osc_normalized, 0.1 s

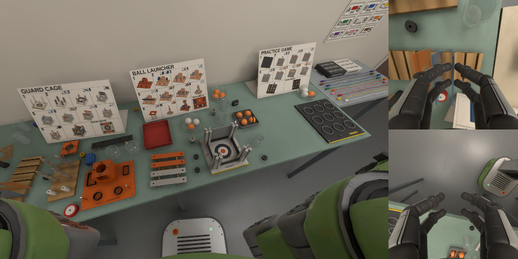R 228 -612 191, 0 0 -100, -47 88 0, 29, tips 19 -23 146, 18 23 147, -18 23 147, -18 -23 147. L 265 775 99, 0 0 -100, -100 -8 0, 3, tips 18 9 147, 18 -10 147, -18 -10 147, -18 9 147. Base. Camera 104 -4 732, 58 -4 -81, -6 -100 0

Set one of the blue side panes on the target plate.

[0.000, 0.000, 0.000, 0.000, 0.000, 0.000, 0.53, 0.000, 0.000, 0.000, 0.000, 0.000, 0.000, 0.000, 0.000, 0.000, 0.000, 0.000, 0.000, 0.000, 0.000, 0.043, 0.000, 0.000, 0.000, 1.00, 0.000, -0.056, -0.027, 0.000, 0.079, -0.038, 0.000, 0.078, -0.037, 0.000, -0.083, -0.035, 0.000, 0.000, 0.000]
